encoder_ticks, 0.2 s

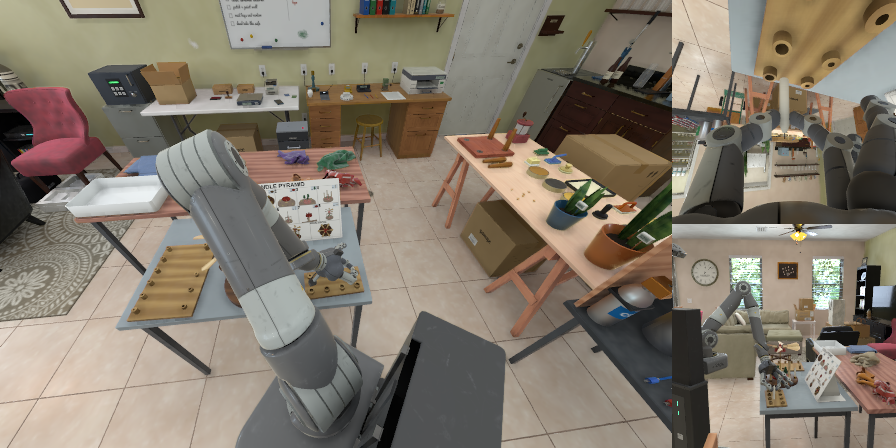R joints 16 37 -30 139 -94 31 70, 188 -405 102, -39 -59 -71, 83 -55 0, 7, tips 0 -16 175, 30 105 170, 0 15 177, -30 105 171. Torso joints 750. Base. Head -61 44. Camera -20 85 863, 35 -62 -70, -87 -49 0
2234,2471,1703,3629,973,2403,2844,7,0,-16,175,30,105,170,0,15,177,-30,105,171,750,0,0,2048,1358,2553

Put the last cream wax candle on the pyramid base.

2228,2423,1693,3638,1013,2421,2768,0,0,7,163,30,98,174,0,-22,157,-30,100,175,750,0,0,2048,1358,2553
